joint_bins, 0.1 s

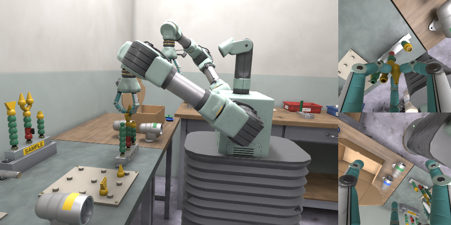R joints 150 47 -106 95 -109 151 79, 358 -285 334, 0 0 -100, 0 100 0, 142, tips 0 -82 147, 71 41 147, -71 41 147. L joints 122 13 -99 85 -95 111 -68, 471 14 188, 0 -1 -100, -21 -98 1, 20, tips 0 20 132, 14 -8 133, -15 -9 133. Torso joints 246. Base. Camera 170 951 384, 14 -97 -19, -99 -15 3

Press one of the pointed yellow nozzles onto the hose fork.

128 128 128 128 128 128 128 255 128 128 128 128 128 128 128 128 128 133 129 127 124 130 133 122 45 128 129 128 129 127 128 127 127 128 128 128 128 128
